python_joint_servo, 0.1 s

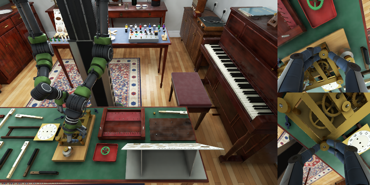R joints -19 1 86 34 -107 61, 389 -53 907, 0 0 -100, 79 -62 0, 16, tips 0 -17 145, 12 16 147, -12 17 147. L joints -15 13 71 16 -46 154, 582 68 907, 0 1 -100, 84 -54 -1, 18, tips 0 20 145, 12 -15 147, -12 -15 147. Torso joints 817. Base. Camera 981 401 1655, -71 0 -71, 1 100 -1
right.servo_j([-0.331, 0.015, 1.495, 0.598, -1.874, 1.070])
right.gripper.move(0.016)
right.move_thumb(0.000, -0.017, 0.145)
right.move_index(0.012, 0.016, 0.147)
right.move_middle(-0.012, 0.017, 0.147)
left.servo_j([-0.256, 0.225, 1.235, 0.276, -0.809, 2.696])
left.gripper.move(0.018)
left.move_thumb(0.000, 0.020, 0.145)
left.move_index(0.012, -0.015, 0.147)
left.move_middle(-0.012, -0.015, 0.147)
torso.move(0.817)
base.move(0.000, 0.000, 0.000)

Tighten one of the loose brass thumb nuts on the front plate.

right.servo_j([-0.299, -0.080, 1.598, 0.692, -1.572, 1.477])
right.gripper.move(0.000)
right.move_thumb(0.000, -0.011, 0.143)
right.move_index(0.012, 0.009, 0.145)
right.move_middle(-0.012, 0.010, 0.145)
left.servo_j([-0.190, 0.289, 1.144, 0.627, -1.060, 2.003])
left.gripper.move(0.001)
left.move_thumb(0.000, 0.013, 0.143)
left.move_index(0.012, -0.008, 0.144)
left.move_middle(-0.012, -0.009, 0.144)
